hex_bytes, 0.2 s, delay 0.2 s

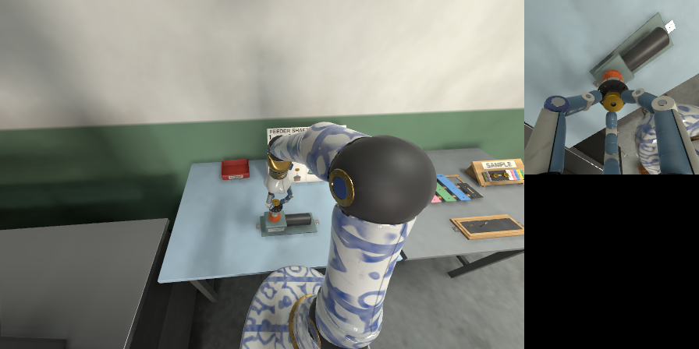R 52 556 406, 0 100 0, 44 0 -90, 32, tips 0 -25 145, 21 12 145, -20 11 145. Base. Camera 744, 0 71 70, 100 0 0

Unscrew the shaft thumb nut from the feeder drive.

800800800800800800B2280080080080080080080E7FA7FA800800800
